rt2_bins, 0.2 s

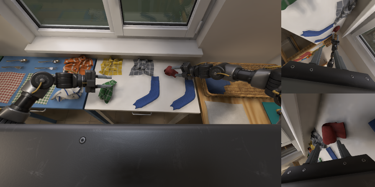R 610 -247 871, 46 61 -64, -38 -52 -76, 55. L 449 177 990, 21 -89 -41, 69 -16 70, 38. Base. Head 0 64. Camera 112 0 1538, 43 0 -90, 0 -100 0

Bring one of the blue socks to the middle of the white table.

0 124 122 134 128 128 128 128 128 128 128 128 128 128 166 128 128 128 128 128
